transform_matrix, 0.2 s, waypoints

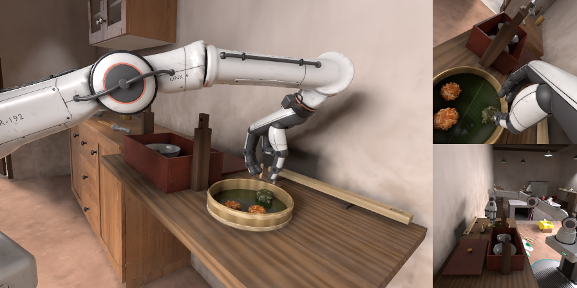R 624 -386 93, 4 -1 -100, 36 93 0, 35, tips 21 38 177, 34 94 178, 9 94 178, -14 57 94, -30 55 85. Base. Camera -16 -585 307, 85 47 -22, 50 -86 8
matrix: -0.931 0.363 0.040 0.624 0.363 0.932 -0.015 -0.386 -0.043 0.001 -0.999 0.093; gripper: 0.035; thumb: 0.021 0.038 0.177; index: 0.034 0.094 0.178; middle: 0.009 0.094 0.178; ring: -0.014 0.057 0.094; little: -0.030 0.055 0.085
base: 0.000 0.000 0.000

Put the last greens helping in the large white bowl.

matrix: -0.943 0.333 0.025 0.619 0.332 0.943 -0.023 -0.399 -0.031 -0.014 -0.999 0.084; thumb: 0.021 0.038 0.176; little: -0.030 0.055 0.084
